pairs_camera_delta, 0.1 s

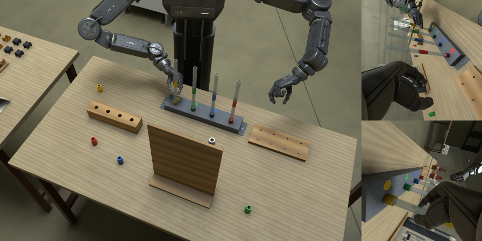R -25 -127 1519, -4 100 -7, 100 4 -3, 6, tips 10 27 104, 13 54 105, 6 38 53, -9 36 47, -18 35 43. L 388 -77 1343, -7 92 38, 99 11 -7, 28, tips 13 -19 105, 20 -60 105, 5 -60 106, -8 -34 56, -18 -33 50. Base. Camera 1287, 0 -57 -82

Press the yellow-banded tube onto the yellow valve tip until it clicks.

R: position x=-3 y=-17 z=+12 rotation rx=+2.0 ry=+0.3 rz=+0.1 grip=+16 thumb thumb_x=+2 thumb_y=-13 thumb_z=+0 index index_x=+0 index_y=+11 index_z=+0 middle middle_x=+0 middle_y=-1 middle_z=+4 ring ring_x=+0 ring_y=-1 ring_z=+4 little little_x=+0 little_y=-1 little_z=+3 | L: position x=+0 y=+0 z=+0 grip=-1 thumb thumb_x=+0 thumb_y=+0 thumb_z=+0 index index_x=+0 index_y=+0 index_z=+0 ring ring_x=+0 ring_y=+0 ring_z=+0 little little_x=+0 little_y=+1 little_z=-1 | base forward=+0 left=+0 turn_left=+0.0
